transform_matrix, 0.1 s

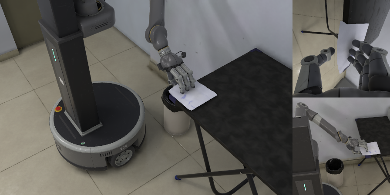R 247 -492 693, -1 -74 -67, 0 -67 74, 43, tips 0 -32 176, 30 40 178, 0 34 179, -30 34 178. Camera -508 -1282 1720, 40 58 -71, 81 -59 -2
matrix: 1.000 -0.001 -0.007 0.247 -0.005 -0.668 -0.744 -0.492 -0.004 0.744 -0.668 0.693; gripper: 0.043; thumb: 0.000 -0.032 0.176; index: 0.030 0.040 0.178; middle: 0.000 0.034 0.179; ring: -0.030 0.034 0.178

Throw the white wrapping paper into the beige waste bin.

matrix: 1.000 -0.002 -0.003 0.247 -0.004 -0.663 -0.749 -0.487 0.000 0.749 -0.663 0.694; gripper: 0.040; thumb: 0.000 -0.028 0.176; index: 0.030 0.041 0.178; middle: 0.000 0.035 0.178; ring: -0.030 0.028 0.177
